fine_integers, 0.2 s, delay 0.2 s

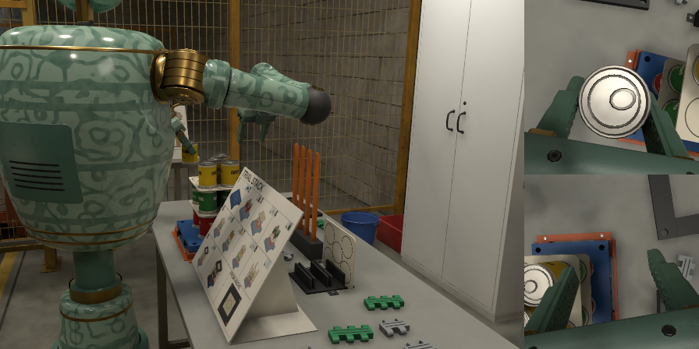R 496 -248 306, 29 29 -91, 69 -72 0, 66. L 496 -40 258, 33 -45 -83, -81 -58 -1, 52. Base. Camera -993 -702 563, 94 26 -23, 27 -96 1
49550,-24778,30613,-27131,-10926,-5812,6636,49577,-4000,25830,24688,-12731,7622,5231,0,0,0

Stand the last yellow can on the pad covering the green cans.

49544,-24797,30617,-27133,-10926,-5818,6636,42897,-9141,30937,22233,-15705,6770,4026,12,-11,-2
